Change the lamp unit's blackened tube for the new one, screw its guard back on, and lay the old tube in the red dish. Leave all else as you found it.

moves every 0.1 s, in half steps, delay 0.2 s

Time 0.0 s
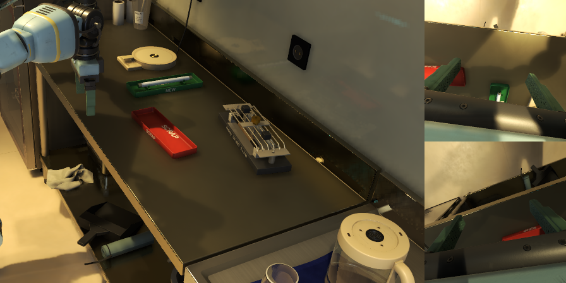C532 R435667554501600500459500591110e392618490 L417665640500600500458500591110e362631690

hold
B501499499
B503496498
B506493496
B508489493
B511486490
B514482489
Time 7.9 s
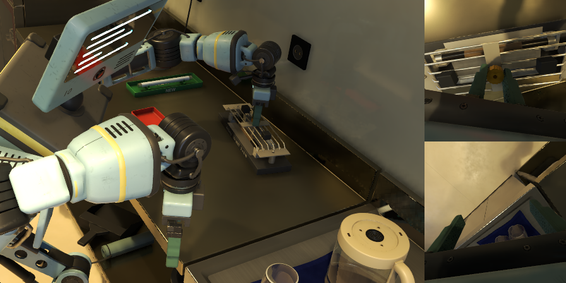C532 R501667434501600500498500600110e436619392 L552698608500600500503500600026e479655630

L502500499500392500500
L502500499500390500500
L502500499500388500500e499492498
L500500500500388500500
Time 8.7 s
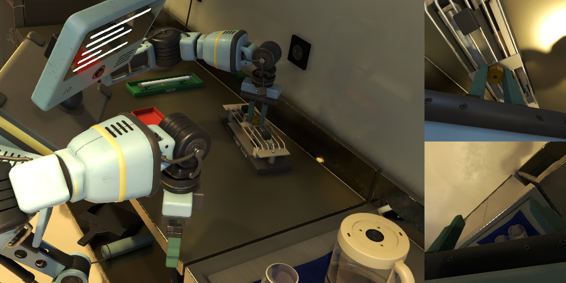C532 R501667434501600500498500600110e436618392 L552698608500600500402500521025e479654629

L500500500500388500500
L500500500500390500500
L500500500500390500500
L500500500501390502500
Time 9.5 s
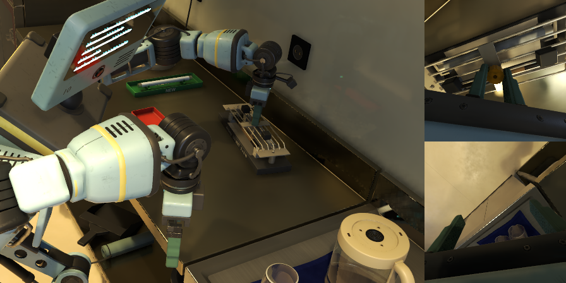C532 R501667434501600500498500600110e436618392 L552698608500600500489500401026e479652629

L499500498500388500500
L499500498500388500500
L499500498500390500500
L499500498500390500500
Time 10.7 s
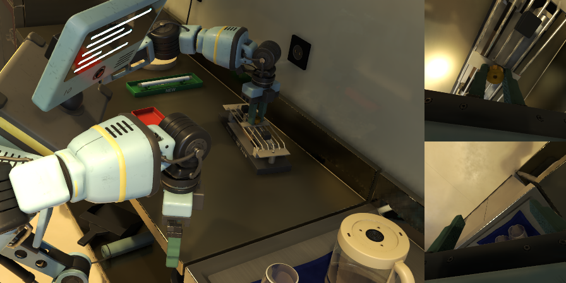C532 R501667434501600500498500600110e436619392 L552698608500600500577500564025e477647628

L499500498500546500512
L501500497500594500500
L502500499500612500500
L501500502500610500500
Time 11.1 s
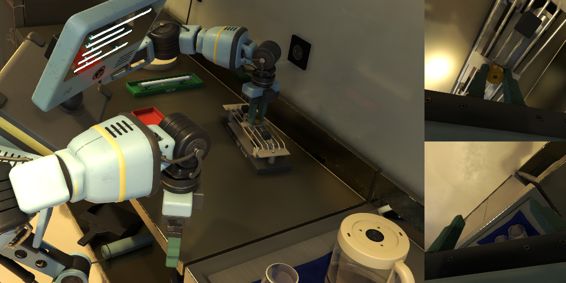C532 R501667434501600500498500600110e436619392 L552698608500600500584500554028e477647628

L499500503500610500500
L498500501500610500500e500498500
L500500500500612500500
L500500500500610500500
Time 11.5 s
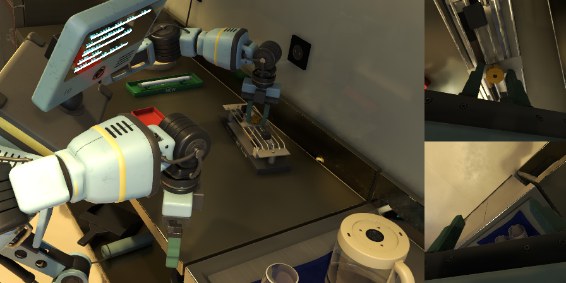C532 R501667434501600500498500600110e436619392 L552698608500600500593500463038e478649628

L500500500500610500500
L500500500500610500500
L500500500500612500500
L500500500500610500500
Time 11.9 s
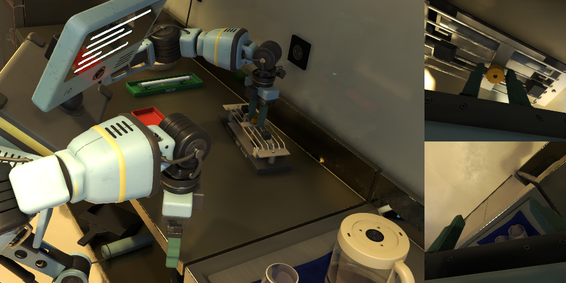C532 R501667434501600500498500600110e436619392 L552698608500600500545500410038e478650629

L500500500500610500500e500498500
L500500500500610500500
L500500500500610500500
L500502500500610500500
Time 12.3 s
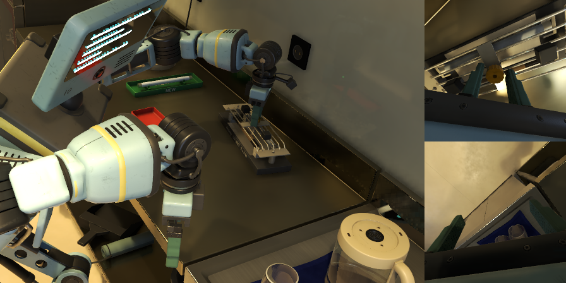C532 R501667434501600500498500600110e436618392 L552697608500600500453500411038e478651629

L500500500500610500500
L500500500500610500500
L500500500498610501500
L500500500498610501500
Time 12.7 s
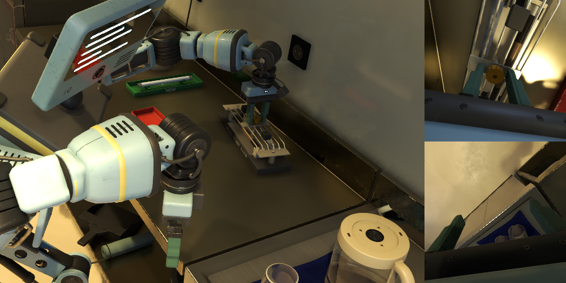C532 R501667434501600500498500600110e436618392 L552698608500600501406500465038e478653629

L500500500500612500500e500500500
L500500500500610500500
L500498500500610500500
L500500500500594500481
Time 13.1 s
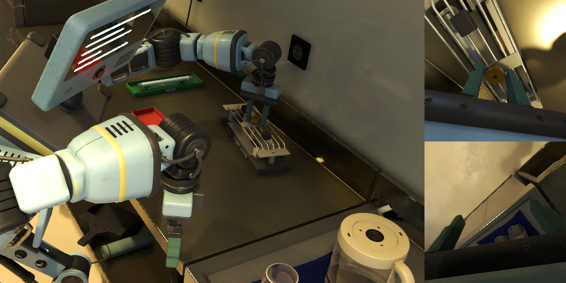C532 R501667434501600500498500600110e436619392 L552698608500600500412500547038e479654629

L500500500500518500500
L500500500500436500500e499490498
L500500500500396500500
L500500500500390500500
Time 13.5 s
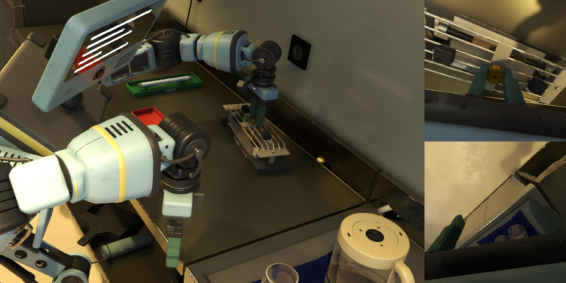C532 R501667434501600500498500600110e436619392 L552698608500600500442500581026e479654629

L500500500500390500500
L500500500500388500504
L500500500500388500500
L500500500500390500500
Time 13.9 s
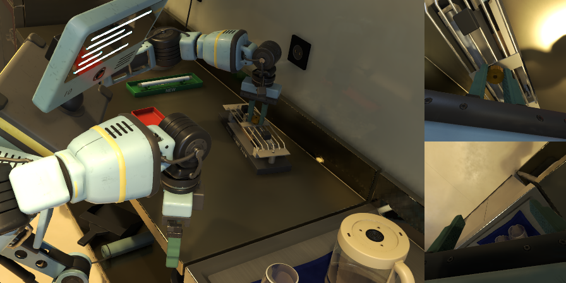C532 R501667434501600500498500600110e436619392 L552698608500600500403500522026e478653629

L500500500500390500500e499490498
L500500500501390502500
L498500501501390502500
L498500501500388500500
